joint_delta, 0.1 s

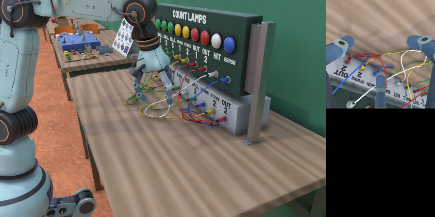R joints 39 1 85 17 76 -135, 433 -236 166, 19 2 -98, -9 100 1, 89, tips 0 -52 147, 45 26 146, -46 26 146. Torso joints 18. Base. Camera 148 -921 473, 35 83 -43, 91 -41 -3

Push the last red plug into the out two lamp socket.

R511504502492508489501t500500500i501501500m500500500 B500500500
